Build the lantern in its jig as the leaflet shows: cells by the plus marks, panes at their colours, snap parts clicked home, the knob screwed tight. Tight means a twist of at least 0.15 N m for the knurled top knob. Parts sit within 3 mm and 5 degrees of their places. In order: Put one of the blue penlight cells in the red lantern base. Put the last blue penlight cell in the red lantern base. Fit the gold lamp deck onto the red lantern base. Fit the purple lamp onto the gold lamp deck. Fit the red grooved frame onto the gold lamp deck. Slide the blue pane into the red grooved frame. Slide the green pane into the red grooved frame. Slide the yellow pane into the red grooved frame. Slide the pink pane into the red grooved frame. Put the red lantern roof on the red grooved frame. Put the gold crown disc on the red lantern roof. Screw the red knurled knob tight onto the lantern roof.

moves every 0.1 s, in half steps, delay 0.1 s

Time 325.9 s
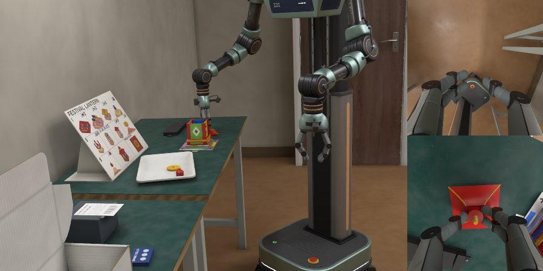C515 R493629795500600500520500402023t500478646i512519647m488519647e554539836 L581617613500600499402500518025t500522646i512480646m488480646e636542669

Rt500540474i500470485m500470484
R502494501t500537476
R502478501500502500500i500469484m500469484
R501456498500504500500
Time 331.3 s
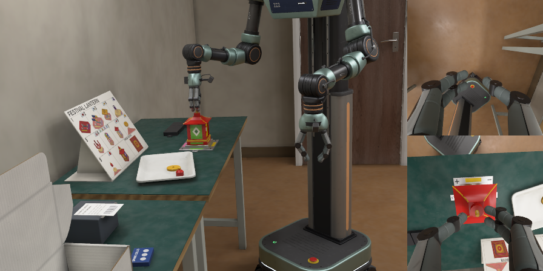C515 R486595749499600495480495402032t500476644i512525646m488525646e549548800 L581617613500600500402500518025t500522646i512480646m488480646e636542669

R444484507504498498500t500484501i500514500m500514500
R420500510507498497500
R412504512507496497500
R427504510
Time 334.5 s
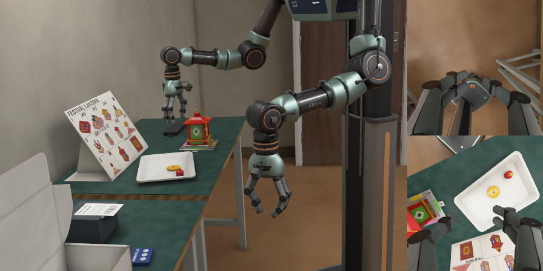C515 R468593688502600500449501414063t500459646i512539646m488540646e544541709 L529617517500600500414500551025t500522646i512480646m488480646e602542553

B526547476
B523542479
B521539481
B518533484
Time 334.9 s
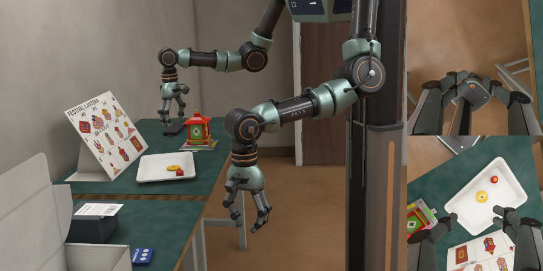C515 R466593676502600500443501418063t500459646i512539646m488540646e544541691 L516617501499600500418500557025t500522646i512480646m488480646e590542531

B515527487
B511520490
B507514493
B504508496
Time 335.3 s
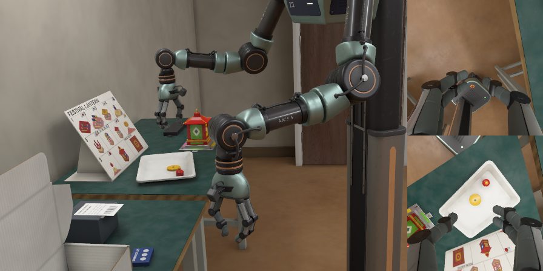C515 R464593668502600500440501420063t500459646i512539646m488540646e543541680 L507617492500600500420500560025t500522646i512480646m488480646e583542518

hold
hold
hold
hold
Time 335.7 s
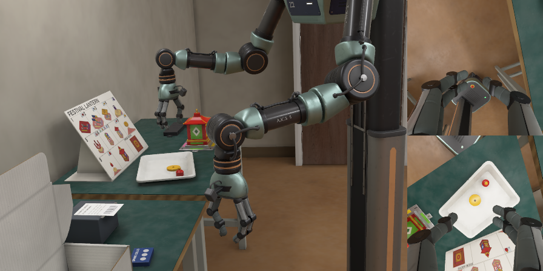C515 R465593669502600500440501420063t500459646i512539646m488540646e542541679 L507617492499600500420500560025t500522646i512480646m488480646e581542516

hold
hold
hold
hold
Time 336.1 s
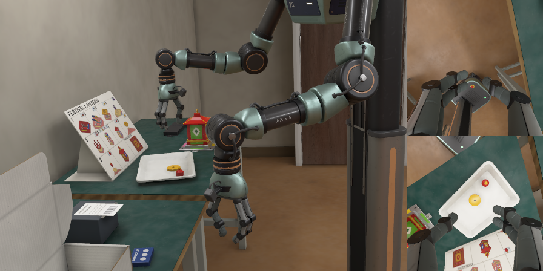C515 R464594668502600500440501420063t500459646i512539646m488540646e542541679 L507617492500600500420500560025t500522646i512480646m488480646e581542516

hold
R501514503
R499534504
R497562508
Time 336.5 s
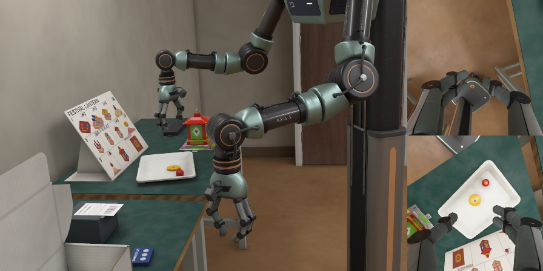C515 R464596669502600500440501420063t500459646i512539646m488540646e542541679 L507617492499600500420500560025t500522646i512480646m488480646e581542516

R495582511
R495594511501502503500
R495594511
R498578510
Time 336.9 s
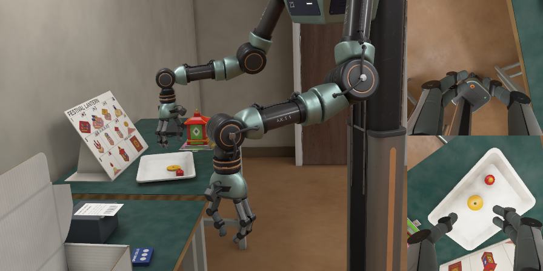C515 R463614671501600500439501420063t500459646i512539646m488540646e541541677 L507617492499600500420500560025t500522646i512480646m488480646e581542516

R500556507
R501540503501500503500
R501528503
R501516503
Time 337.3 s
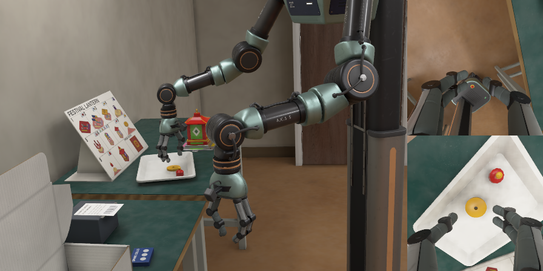C515 R462626672500600500439500420063t500459646i512539646m488540646e537539674 L507617492499600500420500560025t500522646i512480646m488480646e581542516

R502512501
hold
R502500501
hold
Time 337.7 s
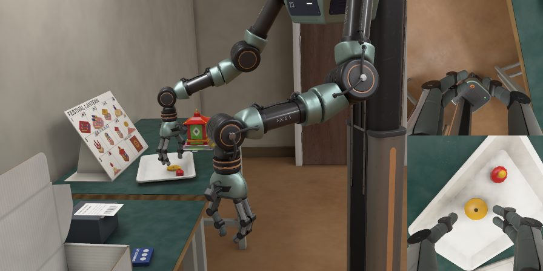C515 R462629672500600500439500420063t500459646i512539646m488540646e535538674 L507617492499600500420500560025t500522646i512480646m488480646e581542516

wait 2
R500512500
R500526500t500504500i500496500m500496500
R501530498t500505500i500495500m500495500
R501526498t500505500i500495500
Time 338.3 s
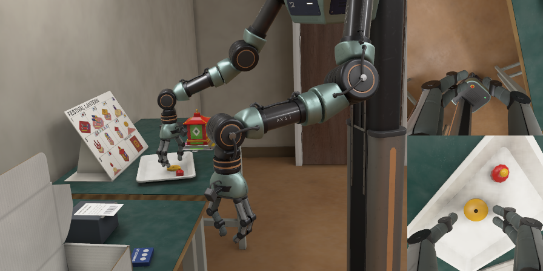C515 R462632672500600500439500420062t500460646i512539646m488539646e533537673 L507617492499600500420500560025t500522646i512480646m488480646e581542516

R503514499t500505500i500495500m500495500
Rt500505500i500495500m500495500
Rt500505500i500495500m500495500
Rt500505500i500495500m500495500
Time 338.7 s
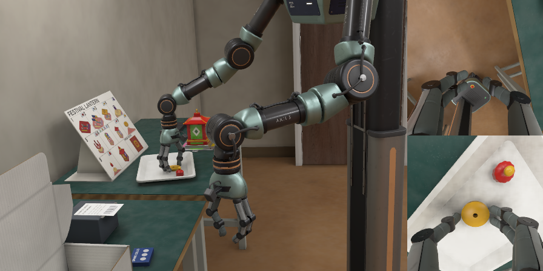C515 R462635672500600500439500420050t500466646i512533646m488534646e530535671 L507617492499600500420500560025t500522646i512480646m488480646e581542516

R502498501t500501500i500500501m500495500
Ri500501500m500495500
Rt500505499i500497499m500498500
Rt500510498i500493499m500496499
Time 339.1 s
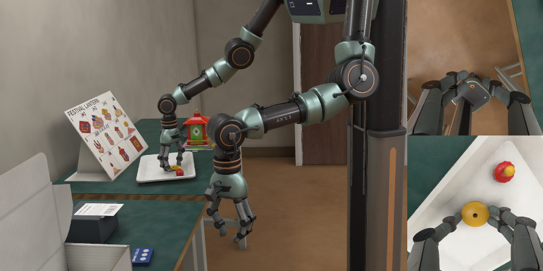C515 R462635672500600500439500420046t500467646i512532647m488530647e530535671 L507617492499600500420500560025t500522646i512480646m488480646e581542516

Rt500514496i500491498m500493498
Rt500512497
R503496499t500512497i500490498m500491498
R503482499
R503464502
R507454515
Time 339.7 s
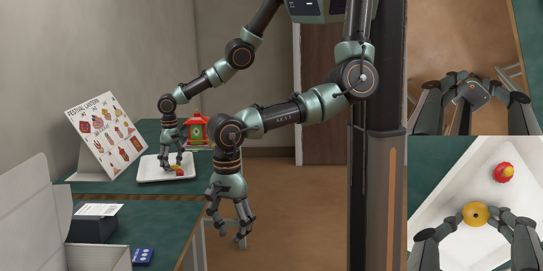C515 R462634672500600500439500420043t500470645i512531647m488530646e531536672 L507617492500600500420500560025t500522646i512480646m488480646e581542516

R511446530
R518438554500502500500
R525432576498504499500
R530430594498504499500
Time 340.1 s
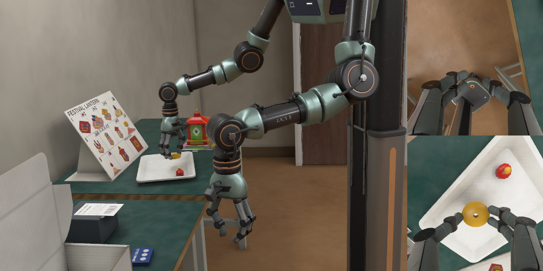C515 R464623678500600500439500421043t500470645i512531647m488530646e540540679 L507617492499600500420500560025t500522646i512480646m488480646e581542516

R531430602500504500500
R533434603
R535436604500502500500
R534440602498504499500
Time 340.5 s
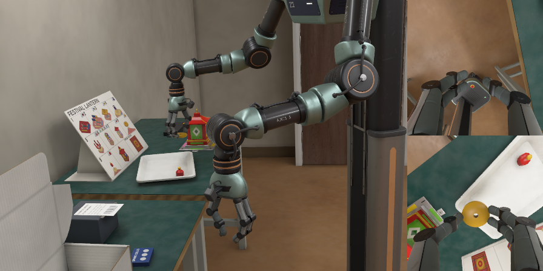C515 R470608699500600500437500422043t500470645i512531647m488530646e549537699 L507617492499600500420500560025t500522646i512480646m488480646e581542516

R535442604
R534444609500504500500
R534450609
R535454607500504500500
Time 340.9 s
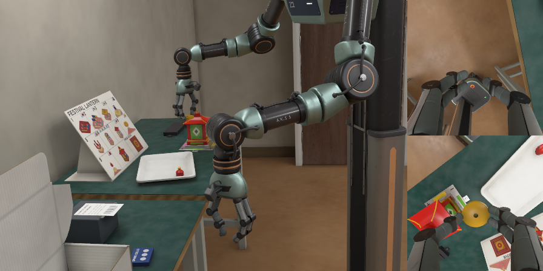C515 R477596721500600500435500424043t500470645i512531647m488530646e556524720 L507617492500600500420500560025t500522646i512480646m488480646e581542516

R533462600
R528474583500502500500
R523488562500502500500
R514502539
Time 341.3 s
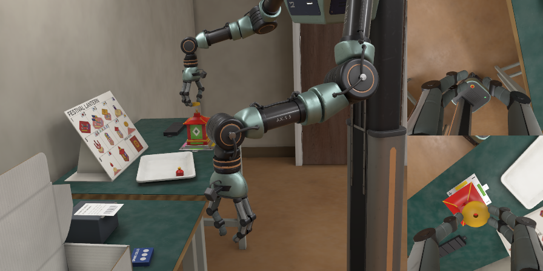C515 R484589743500600500434500425043t500470645i512531647m488530646e560508733 L507617492499600500420500560025t500522646i512480646m488480646e581542516

R508512520
R505516506
R504512501
R503506499
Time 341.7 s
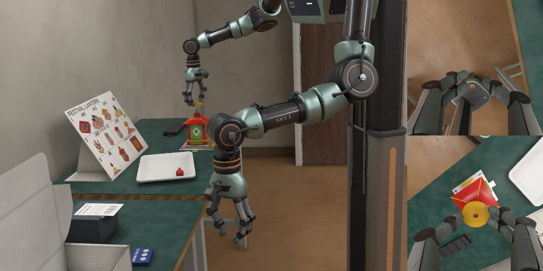C515 R486591748500600499433500426043t500470645i512531647m488530646e560507734 L507617492500600500420500560025t500522646i512480646m488480646e581542516

hold
R502498497
hold
hold
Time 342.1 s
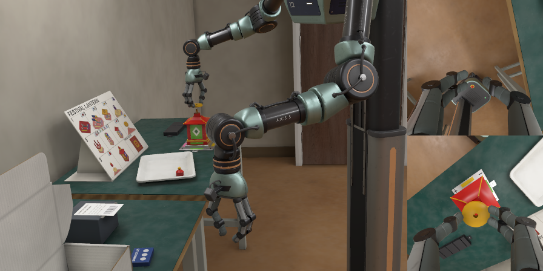C515 R486592748500600500433500426043t500470645i512531647m488530646e560508733 L507617492499600500420500560025t500522646i512480646m488480646e581542516

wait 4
R504496498
hold
R503496499
hold
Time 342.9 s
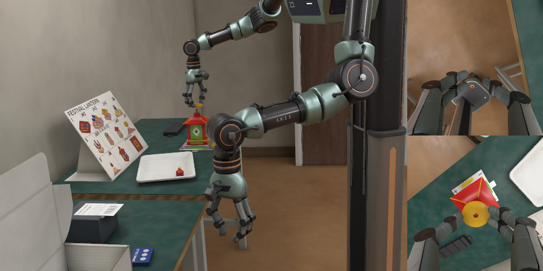C515 R486592748500600500433500426043t500470645i512531647m488530646e560508733 L507617492499600500420500560025t500522646i512480646m488480646e581542516

R503498499
R501502498
R502506497
R502508497501500498500
R503510499
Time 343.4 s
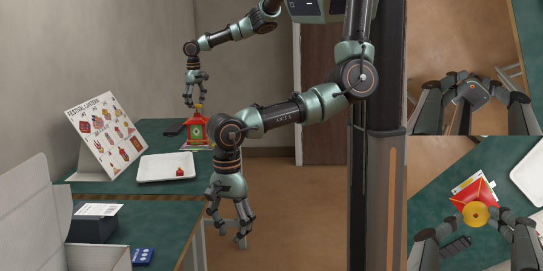C515 R486593748500600500433500426043t500470645i512531647m488530646e560509733 L507617492499600500420500560025t500522646i512480646m488480646e581542516

R501510498
R504508498
R503508499
R503510499
